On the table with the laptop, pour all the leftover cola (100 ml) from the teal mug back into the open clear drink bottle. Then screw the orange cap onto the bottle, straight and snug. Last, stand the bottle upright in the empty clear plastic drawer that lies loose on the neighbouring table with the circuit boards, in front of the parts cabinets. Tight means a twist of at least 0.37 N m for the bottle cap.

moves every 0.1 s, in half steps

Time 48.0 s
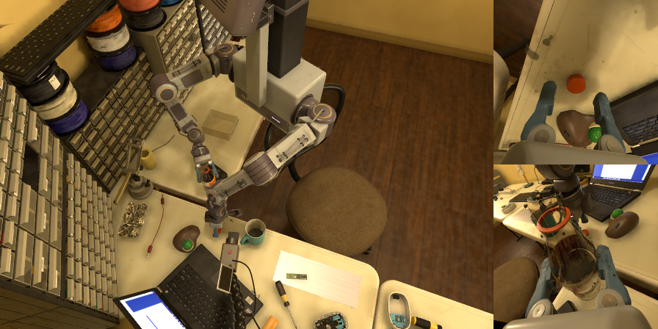C557 R455782414527537411404500471057e419710471 L463808371493600493492493401054e506707380

L499534497517500484500
L498524499
L500516500505500496460
L500508500501500498460
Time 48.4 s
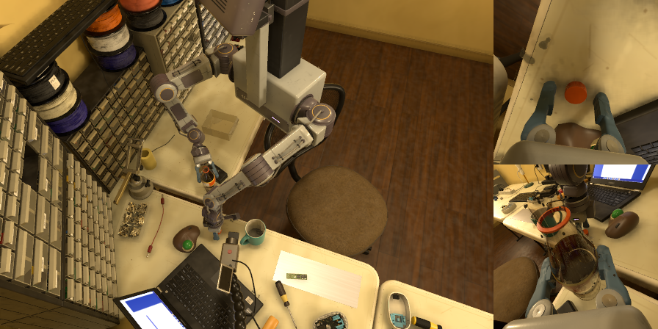C557 R455782414527537411404500471057e419710471 L463812371500600501492501400054e504714384

L499504502500500500460
L498502499500500500460
L498500499499500502460
L500500500
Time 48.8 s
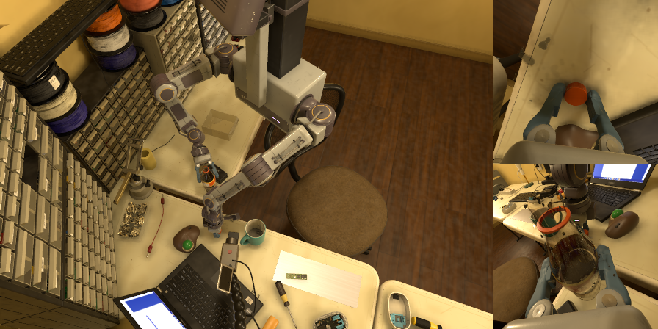C557 R455782414527537411404500471057e419710471 L463813371500600501491501400030e504715384

hold
L500500500500500500500
hold
hold
